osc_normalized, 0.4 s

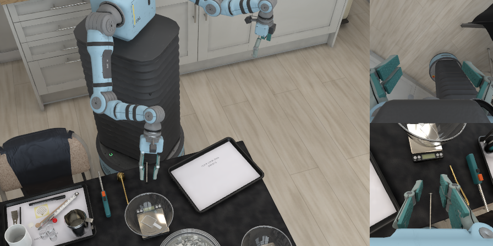R 404 -518 85, 16 -55 -82, -85 -50 17, 36. L 553 212 212, 0 0 -100, 0 -100 0, 120. Camera 964 -1294 1490, -30 58 -76, 89 46 0

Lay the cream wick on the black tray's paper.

[-0.048, 0.068, -0.169, 0.002, 0.079, -0.001, 0.40, 0.000, 0.000, 0.000, 0.000, 0.000, 0.000, -1.00]
